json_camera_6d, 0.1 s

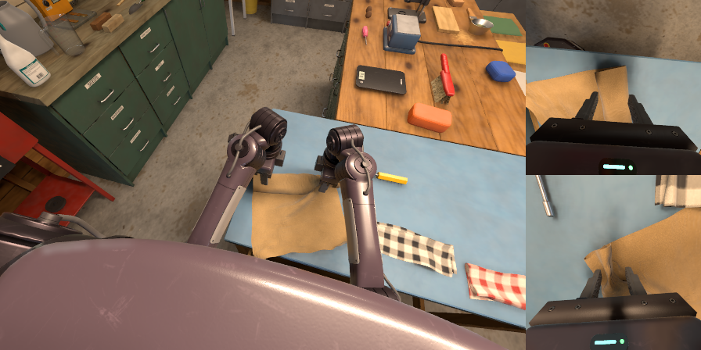R 196 23 690, 1 51 86, -27 83 -49, 43. L 14 -7 654, 1 47 88, 27 -85 46, 55. Base. Camera 1517, 0 -52 -86
{"right": {"position": [0.196, 0.023, 0.690], "rotation": [0.963, 0.229, -0.142, -0.269, 0.831, -0.487], "gripper": 0.043}, "left": {"position": [0.014, -0.007, 0.654], "rotation": [-0.963, -0.233, 0.135, 0.269, -0.849, 0.455], "gripper": 0.055}, "base": [0.000, 0.000, 0.000]}

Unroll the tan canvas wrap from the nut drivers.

{"right": {"position": [0.197, 0.012, 0.672], "rotation": [0.963, 0.228, -0.143, -0.269, 0.844, -0.464], "gripper": 0.047}, "left": {"position": [0.014, -0.007, 0.653], "rotation": [-0.963, -0.233, 0.135, 0.269, -0.849, 0.455], "gripper": 0.055}, "base": [0.000, 0.000, 0.000]}
